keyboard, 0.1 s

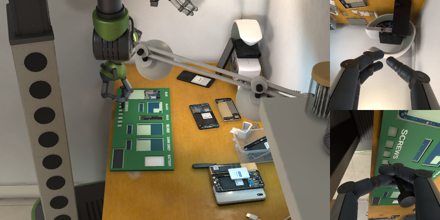R -156 1008 1441, 14 95 -27, 95 -5 30, 0, tips 0 4 125, 12 -1 128, -12 4 128. L 98 752 1655, 77 64 -8, 8 4 100, 4, tips 0 11 146, 12 -10 147, -12 -10 147. Base. Camera 1054, 0 58 81, 100 0 0

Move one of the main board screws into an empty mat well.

R> d1 r1 w1
